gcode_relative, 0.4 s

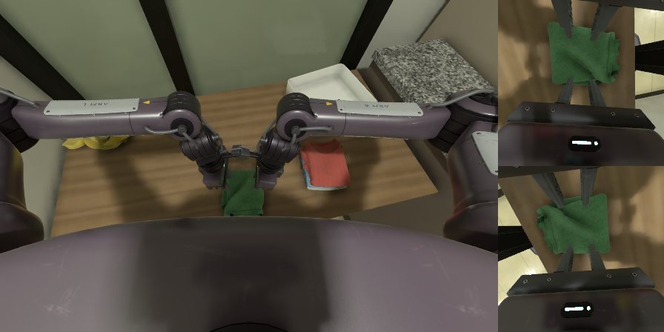R 344 -24 91, -2 21 -98, 100 -6 -4, 29. L 343 67 91, -6 -20 -98, -100 5 5, 29. Base. Head 0 64. Camera 118 0 671, 43 0 -90, 0 -100 0

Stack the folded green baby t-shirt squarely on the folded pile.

T1 G91 G1 X24.9 Y-1.2 Z-3.0 A-0.1 B2.2 C0.1 S29.2
T2 G91 G1 X25.2 Y-1.3 Z-3.0 A0.1 B2.0 C-0.1 S29.4
